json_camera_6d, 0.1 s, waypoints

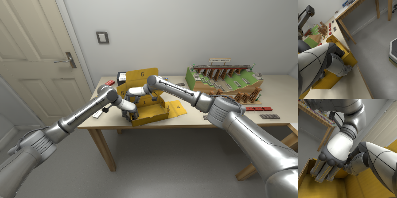R -121 36 775, -37 70 60, -93 -33 -19, 0, tips 17 42 133, 25 52 135, 7 53 135, -11 55 131. L -110 128 763, 0 76 65, -100 3 -3, 3, tips 18 -45 132, 23 -66 134, 7 -63 134, -12 -59 130. Base. Camera 1480, 0 -75 -66
{"right": {"position": [-0.121, 0.036, 0.775], "rotation": [-0.066, 0.630, -0.774, -0.926, -0.328, -0.187], "gripper": 0.000, "thumb": [0.017, 0.042, 0.133], "index": [0.025, 0.052, 0.135], "middle": [0.007, 0.053, 0.135], "ring": [-0.011, 0.055, 0.131]}, "left": {"position": [-0.110, 0.128, 0.763], "rotation": [0.040, 0.653, -0.757, -0.999, 0.027, -0.030], "gripper": 0.003, "thumb": [0.018, -0.045, 0.132], "index": [0.023, -0.066, 0.134], "middle": [0.007, -0.063, 0.134], "ring": [-0.012, -0.059, 0.130]}, "base": [0.000, 0.000, 0.000]}

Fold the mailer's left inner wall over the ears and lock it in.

{"right": {"position": [-0.121, 0.039, 0.778], "rotation": [-0.066, 0.629, -0.774, -0.927, -0.326, -0.186], "gripper": 0.000, "thumb": [0.017, 0.044, 0.133], "index": [0.025, 0.055, 0.135], "middle": [0.006, 0.053, 0.135], "ring": [-0.011, 0.055, 0.132]}, "left": {"position": [-0.110, 0.129, 0.763], "rotation": [0.037, 0.650, -0.759, -0.999, 0.030, -0.022], "gripper": 0.000, "thumb": [0.011, -0.074, 0.117], "index": [0.022, -0.044, 0.125], "middle": [0.006, -0.054, 0.129], "ring": [-0.011, -0.056, 0.128]}, "base": [0.000, 0.000, 0.001]}
